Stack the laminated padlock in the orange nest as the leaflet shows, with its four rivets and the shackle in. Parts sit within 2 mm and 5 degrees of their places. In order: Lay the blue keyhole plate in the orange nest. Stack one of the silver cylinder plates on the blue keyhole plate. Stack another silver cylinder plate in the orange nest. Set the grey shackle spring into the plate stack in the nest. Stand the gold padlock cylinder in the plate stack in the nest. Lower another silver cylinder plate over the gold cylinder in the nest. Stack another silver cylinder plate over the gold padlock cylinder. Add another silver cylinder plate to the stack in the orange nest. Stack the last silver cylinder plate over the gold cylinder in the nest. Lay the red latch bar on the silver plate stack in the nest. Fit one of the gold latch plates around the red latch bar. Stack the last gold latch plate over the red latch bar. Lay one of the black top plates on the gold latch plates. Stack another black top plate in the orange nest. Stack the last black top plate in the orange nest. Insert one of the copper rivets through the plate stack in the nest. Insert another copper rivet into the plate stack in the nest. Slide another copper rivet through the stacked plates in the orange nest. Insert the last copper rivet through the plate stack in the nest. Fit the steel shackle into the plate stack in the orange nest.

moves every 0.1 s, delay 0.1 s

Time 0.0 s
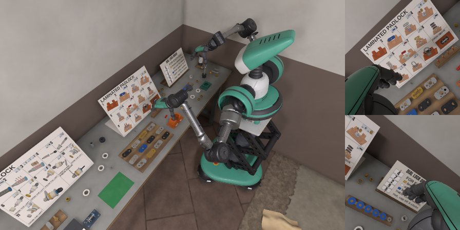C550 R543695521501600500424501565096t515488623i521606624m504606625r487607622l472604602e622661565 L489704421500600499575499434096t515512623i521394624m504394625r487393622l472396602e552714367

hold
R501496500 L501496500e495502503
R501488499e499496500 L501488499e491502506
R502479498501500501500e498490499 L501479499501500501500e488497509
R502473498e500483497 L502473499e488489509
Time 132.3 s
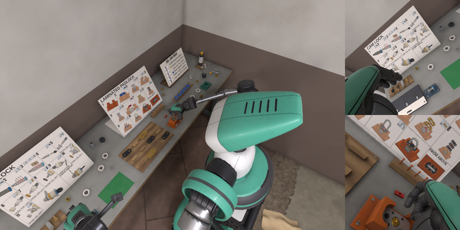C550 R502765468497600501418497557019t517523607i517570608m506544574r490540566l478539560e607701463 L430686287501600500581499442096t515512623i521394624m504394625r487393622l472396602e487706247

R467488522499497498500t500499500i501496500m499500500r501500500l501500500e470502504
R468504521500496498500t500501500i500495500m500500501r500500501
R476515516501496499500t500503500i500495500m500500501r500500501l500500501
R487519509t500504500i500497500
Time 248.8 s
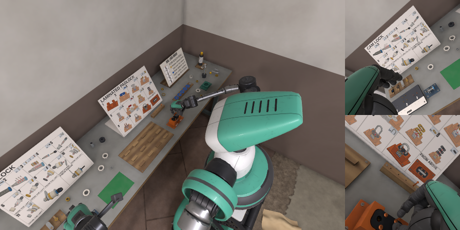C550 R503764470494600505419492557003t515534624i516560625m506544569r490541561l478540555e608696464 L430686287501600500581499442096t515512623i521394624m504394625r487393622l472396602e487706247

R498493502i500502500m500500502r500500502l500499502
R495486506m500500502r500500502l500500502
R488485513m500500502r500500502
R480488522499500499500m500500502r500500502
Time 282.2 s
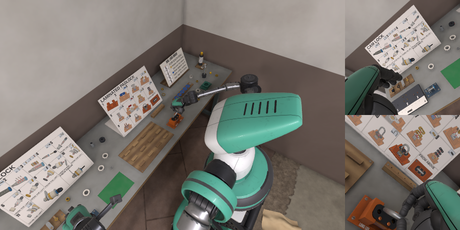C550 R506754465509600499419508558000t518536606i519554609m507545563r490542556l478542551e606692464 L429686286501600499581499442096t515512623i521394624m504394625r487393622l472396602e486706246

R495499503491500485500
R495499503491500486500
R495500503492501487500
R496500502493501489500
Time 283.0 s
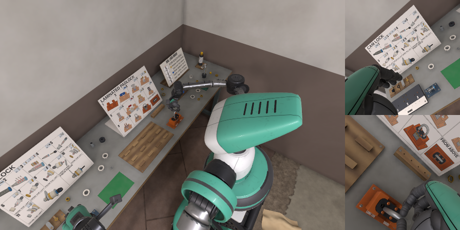C550 R504754466538590480427542553000t518536606i519554609m507545563r490542556l478542551e589693465 L429686286501600499581499442096t515512623i521394624m504394625r487393622l472396602e486706246

hold
hold
R500500500498502502500
R500500501495504504500
R500500502493504505500
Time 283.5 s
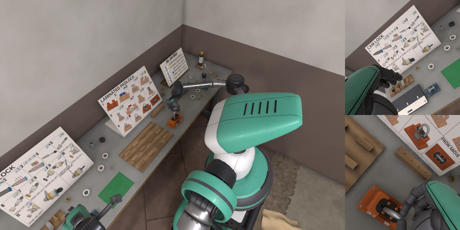C550 R504754466536591478427542554000t518536606i519554609m507545563r490542556l478542551e591694465 L429686286501600500581499442096t515512623i521394624m504394625r487393622l472396602e486706246

R500500501493504505500
hold
hold
hold
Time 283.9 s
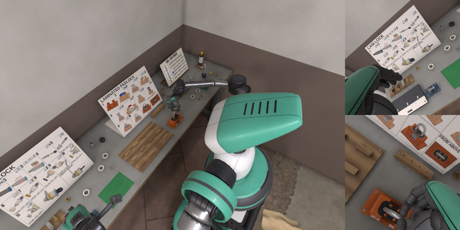C550 R504754466530590469427543554000t518536606i519554609m507545563r490542556l478542551e593694465 L429686287501600500581499442096t515512623i521394624m504394625r487393622l472396602e486706246

R500501501i501494495r500501499
R500503501500501500500
R500504501
R500503500
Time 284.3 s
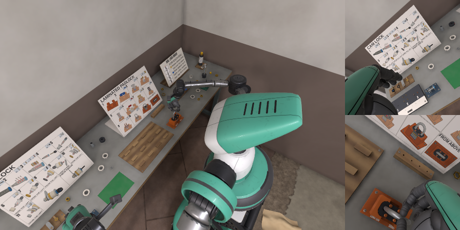C550 R504755466530590469428543554000t518536606i519554608m507545563r490543556l478542551e593694465 L429686286501600500581499442096t515512623i521394624m504394625r487393622l472396602e486706246

R501502500
R501502500
R501502500
R500502500
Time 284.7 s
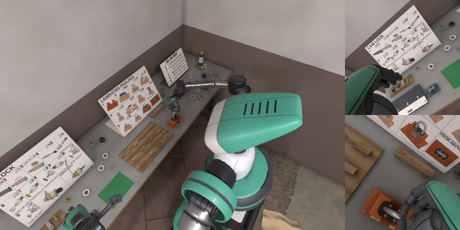C550 R504756467530590469428543554000t518536606i519554608m507545563r490543556l478542551e593695465 L429686286501600500581499442096t515512623i521394624m504394625r487393622l472396602e486706246

R500502500
R500502500
hold
hold
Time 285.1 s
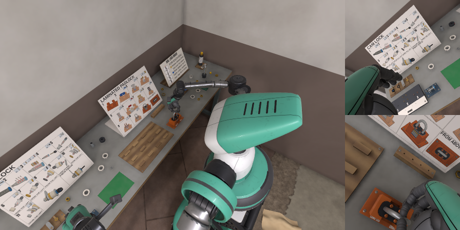C550 R504757467530590469428543554000t518536606i519554608m507545563r490543556l478542551e593695465 L429686286501600500581499442096t515512623i521394624m504394625r487393622l472396602e486706246

hold
R500500500
R500501500
R500502500
R500503500
R500503500t501504499
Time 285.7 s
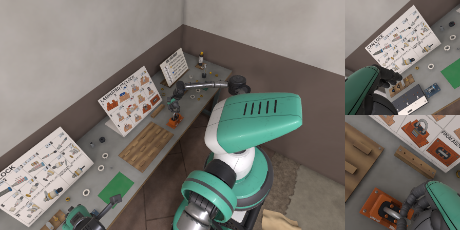C550 R504758467530590469428543554000t518536606i519554608m507545563r490543556l478542551e592695465 L429686286501600500581499442096t515512623i521394624m504394625r487393622l472396602e486706246

R500503500
R500503500
R500504500
R501504500
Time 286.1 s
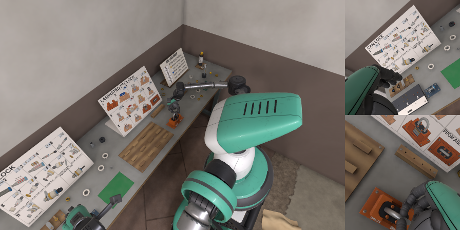C550 R504760466530590469428543554000t518536606i519554608m507545563r490543556l478542551e592696465 L429686286501600500581499442096t515512623i521394624m504394625r487393622l472396602e486706246

R501503500
R500503500
R500504500
hold
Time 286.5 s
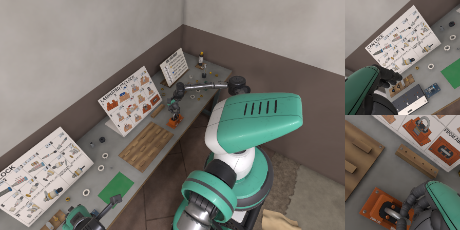C550 R504761467529590469428542554000t518535606i520554607m507545563r490543556l478542551e592696465 L429686286501600500581499442096t515512623i521394624m504394625r487393622l472396602e486706246

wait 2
R501501500
Rt501503500i500496498
R500500500t500501500i500498499
Rt500499500i500501500
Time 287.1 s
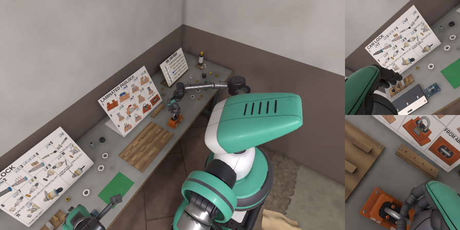C550 R504760467530590469428542554000t518535606i519554608m507545563r490543556l478542551e592696465 L429686286501600500581499442096t515512623i521394624m504394625r487393622l472396602e486706246

Rt500498500
R501501500t500498500i500502500
Rt500497500i500503500
Rt500494501i500507500m500500502r500499501l500499501
Ri499508500m500499506r500497503l500500503
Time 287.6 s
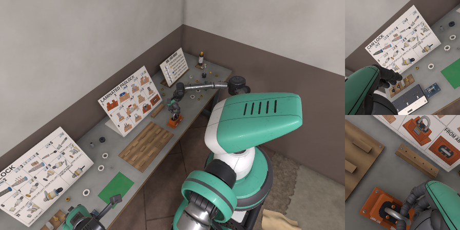C550 R504761467530590469428543554004t518532606i519557608m507545563r490543556l478542551e592696465 L429686286501600500581499442096t515512623i521394624m504394625r487393622l472396602e486706246

Rt500498501r500498506l500499503
Rt500501500m500500506r500499504l501497504
R500498500i499501500m500500506r500500503l501498505
R499492501r500501504l500500503
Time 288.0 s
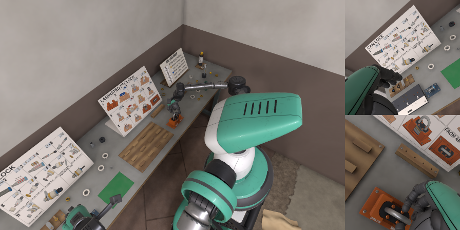C550 R504761467530590469428543554010t518529606i518564608m507544570r490540561l478539555e592696465 L429686286501600500581499442096t515512623i521394624m504394625r487393622l472396602e486706246

R498484502t499498500i499503500l500501503e499492501
R501476500t499492501i499509500r500501503l500500502
R506470497t498490501i499512500r500500502
R510469494t498491501i499509500
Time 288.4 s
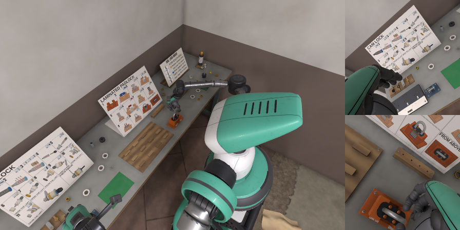C550 R504753467530590469428542555017t517525607i517570608m507544574r490541565l478539559e594693465 L429686286501600500581499442096t515512623i521394624m504394625r487393622l472396602e486706246

R510471493t498495500r500499501
R508478494
R506485496t501499499
R503492498
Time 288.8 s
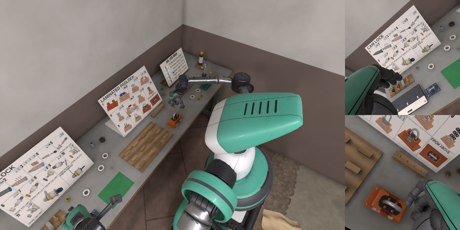C550 R508743464530590469428542555028t515518607i516576608m507544574r490540566l478539559e597690465 L429686286501600500581499442096t515512623i521394624m504394625r487393622l472396602e486706246

R501497499
hold
hold
hold
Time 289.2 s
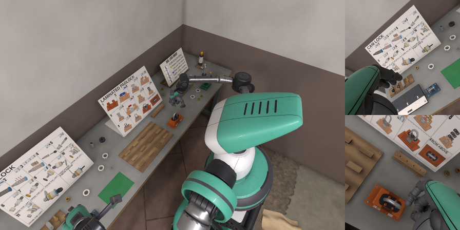C550 R509741464530590469428542554028t517517606i516576608m507544574r490540566l478539559e598690465 L429686286501600500581499442096t515512623i521394624m504394625r487393622l472396602e486706246

hold
hold
hold
hold
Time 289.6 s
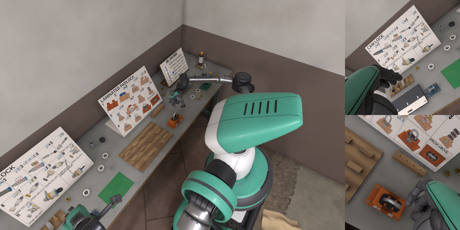C550 R509741464530590469428543554028t517517606i516576608m507544574r490540566l478539559e598690465 L429686286501600500581499442096t515512623i521394624m504394625r487393622l472396602e486706246

hold
hold
hold
hold
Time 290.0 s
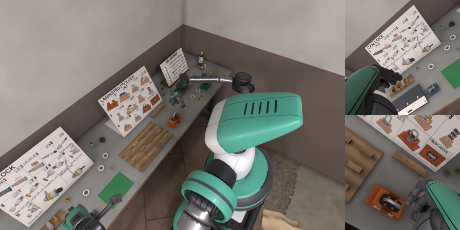C550 R509741464530590469428543554028t517517606i516576608m507544574r490540566l478539559e598690465 L429686286501600500581499442096t515512623i521394624m504394625r487393622l472396602e486706246

done
